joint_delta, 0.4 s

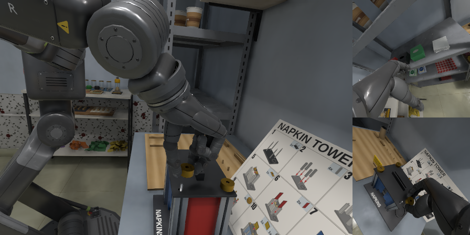R joints 64 129 -80 101 131 -47 -47, 199 -623 224, 1 0 -100, 100 9 1, 17, tips 15 30 124, 23 60 125, 6 63 125, -10 43 56, -22 42 51. L joints -5 89 48 116 92 -95 25, 338 425 400, 0 0 -100, -100 0 0, 96, tips 15 12 123, 21 -106 124, 4 -106 125, -13 -107 122, -28 -104 102. Torso joints 336. Base. Camera 39 -859 399, 46 83 -30, 88 -46 9

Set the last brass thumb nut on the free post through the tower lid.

R504497474505492524498485t500517495i499493497m499490495r500500500l501499500 L500499500500500499500500 B500500500
